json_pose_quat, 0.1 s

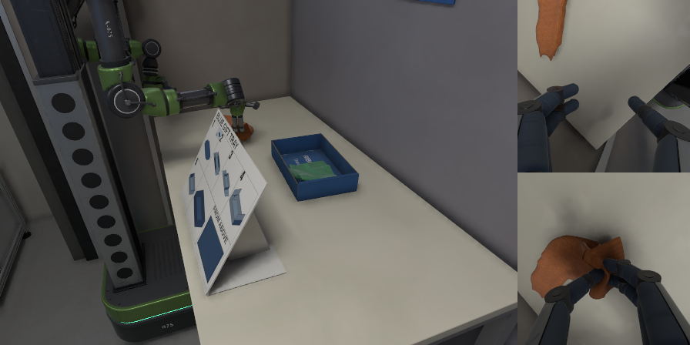R 441 -22 67, 11 29 -95, -35 -88 -31, 0, tips 0 -7 146, 12 7 147, -12 9 146. L 189 204 113, 37 4 -93, -78 -52 -34, 66, tips 0 42 146, 12 -41 146, -12 -41 147. Base. Camera 156 -1223 625, 24 81 -53, 95 -30 -4
{"right": {"position": [0.441, -0.022, 0.067], "rotation": [0.153, -0.970, 0.184, -0.028], "gripper": 0.000, "thumb": [0.000, -0.007, 0.146], "index": [0.012, 0.007, 0.147], "middle": [-0.012, 0.009, 0.146]}, "left": {"position": [0.189, 0.204, 0.113], "rotation": [0.109, -0.858, 0.477, -0.157], "gripper": 0.066, "thumb": [0.000, 0.042, 0.146], "index": [0.012, -0.041, 0.146], "middle": [-0.012, -0.041, 0.147]}, "base": [0.000, 0.000, 0.000]}

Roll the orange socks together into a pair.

{"right": {"position": [0.441, -0.019, 0.064], "rotation": [0.187, -0.965, 0.183, -0.034], "thumb": [0.000, 0.016, 0.133], "index": [0.012, -0.010, 0.139], "middle": [-0.012, -0.007, 0.139]}, "left": {"position": [0.189, 0.204, 0.112], "gripper": 0.067, "middle": [-0.012, -0.041, 0.146]}}
